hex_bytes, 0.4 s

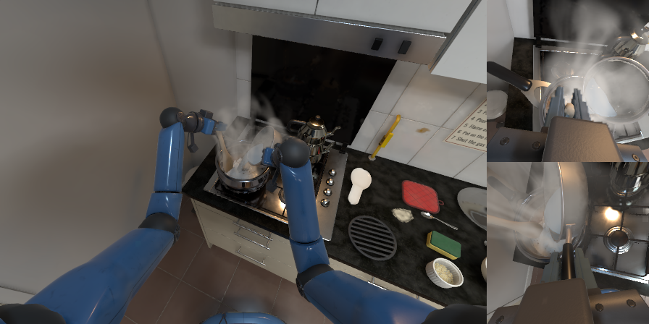R 92 571 477, -13 82 56, 97 21 -8, 23. L -84 545 637, 57 60 57, 77 -12 -63, 14. Base. Head 0 50. Camera 911, 0 77 64, 100 0 0

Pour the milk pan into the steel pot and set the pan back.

81D70E81C6238F4538FEA800800800800800800FF6800800800800800
